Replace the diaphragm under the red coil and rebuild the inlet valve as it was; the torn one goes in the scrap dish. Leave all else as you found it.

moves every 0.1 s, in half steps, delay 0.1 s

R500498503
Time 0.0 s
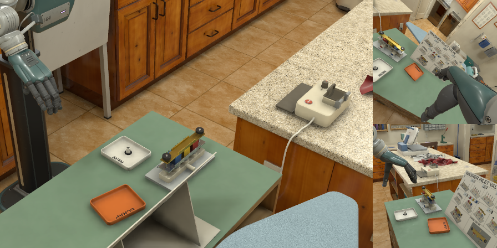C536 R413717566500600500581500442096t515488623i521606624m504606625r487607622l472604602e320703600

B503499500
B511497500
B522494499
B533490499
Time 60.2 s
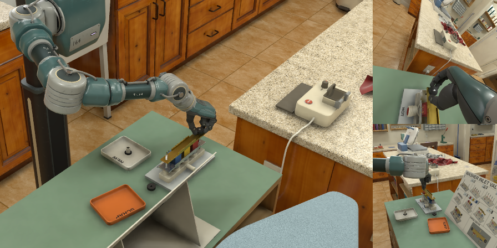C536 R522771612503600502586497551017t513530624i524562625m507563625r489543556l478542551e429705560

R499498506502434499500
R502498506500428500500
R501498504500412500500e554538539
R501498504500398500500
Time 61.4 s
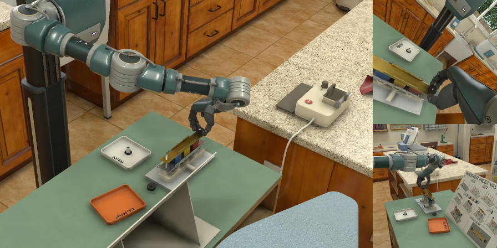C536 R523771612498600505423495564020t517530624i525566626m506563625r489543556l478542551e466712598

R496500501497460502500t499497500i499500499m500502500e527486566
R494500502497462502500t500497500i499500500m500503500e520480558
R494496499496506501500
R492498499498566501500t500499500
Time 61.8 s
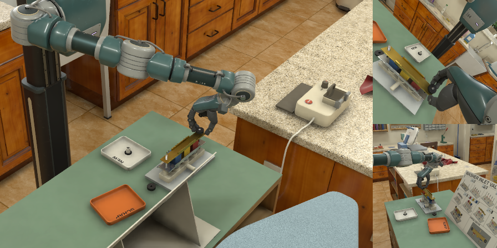C536 R523771613496600502409496542026t515526624i524569626m507566625r489543556l478542551e471709610

R492498496500608500500i500499499e436508362
R492494496500622500500e414512349
R493492501500626500500m500501500r500499501l500500501e398506359
R494492505500626500500e389494376
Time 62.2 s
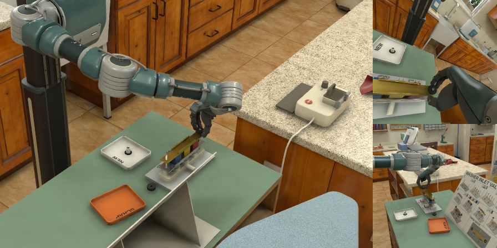C536 R523771612498600503463496593026t515526624i524568625m507567625r489543556l478542551e460709587

R495494507502622499500t500499500m500501500r500499502e398484400
R495496507502616499500i500501500m500501500r500499506l501497503e412470424
R497496505502604499500r500499504l501497505e431454448
R498496507503582498500l501498505
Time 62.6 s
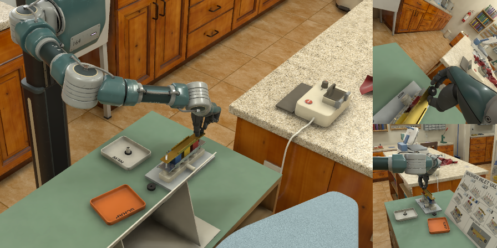C536 R522771612501600503545497589028t515525624i524568625m507568625r490541560l478540553e439705566

R501496507502562499500m500501500r500500502l501500504
R499500506500554500500l501500503e497434502
R499498506499552498500i500500501r500500502
R498496507500546497500r500500502
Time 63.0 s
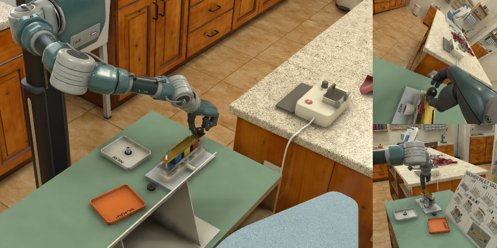C536 R522771612503600502580496560029t515525624i524569625m507569625r490541563l479539558e434692563

R498496507502538499500r500500502l500500501
R497498505501534502500e528434542
R498500504500532503500
R498502504500530500500r500499501
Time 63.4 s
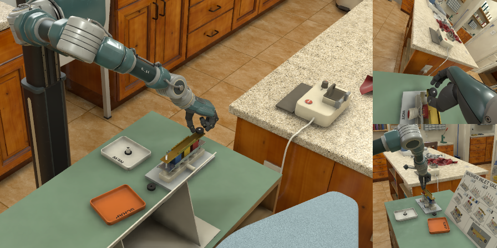C536 R522770613504600501593496536029t515525624i524569626m507569625r490541565l479539559e439674571

R500500503500530500500e485550471
R500500503500532500500r500499501
R500498503500532500500
R501500504498548501500
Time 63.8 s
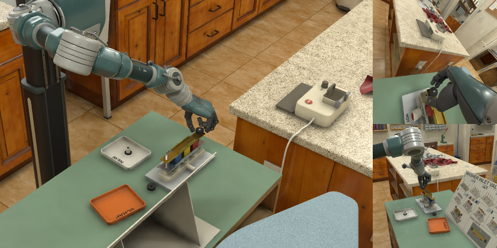C536 R522770612504600501599496514029t515525624i524569626m507569625r490540566l479539559e437681567

R501500504498580501500e528536513
R502500506497604500500
R502498506497618500500e572524555
R502500503498622501500
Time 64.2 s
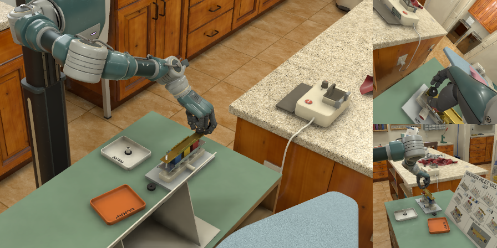C536 R522770613504600499590496456029t515525624i524569626m507569625r490540566l479539559e442688569

R502502503498624501500e579526580
R500504503498624501500
R501500504497624502500
R502500503500624503500t500503500i500494499m500496500
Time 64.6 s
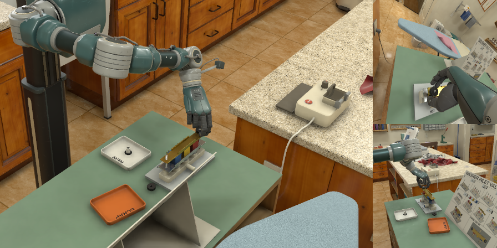C536 R523770613502600496522496403029t515525624i524569626m507569625r490540566l479539559e457694584

R500502503500626503500t500504500e539594571
R497504502500606503500i500494499m500501500e533568564
R494506502500560503500t500503500i500496500
Rt500503501i499501501
